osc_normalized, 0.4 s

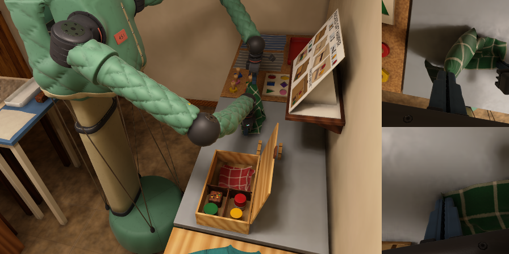R 637 150 13, -2 4 -100, -29 96 4, 2. L 649 343 207, 0 0 -100, 0 -100 0, 2. Base. Camera 801 -1072 1129, -27 71 -65, 96 28 -10

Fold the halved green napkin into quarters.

[0.021, -0.049, 0.155, -0.002, 0.002, 0.008, 0.93, 0.020, 0.047, 0.061, 0.000, 0.000, 0.000, 0.99, 0.000, 0.000, 0.000]
